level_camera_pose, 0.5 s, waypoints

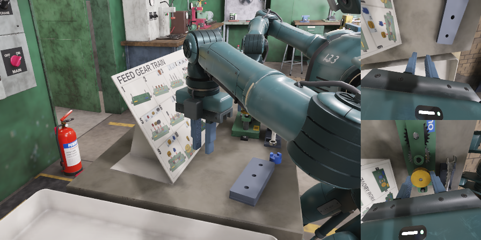R 220 334 881, -1 100 0, 98 1 -19, 46. L 43 287 535, 1 100 0, 78 -1 -63, 22. Base. Camera 1274, -1 39 92, 100 2 0
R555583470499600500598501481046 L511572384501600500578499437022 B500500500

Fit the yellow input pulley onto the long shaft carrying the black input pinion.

R555583470499600500598501481057
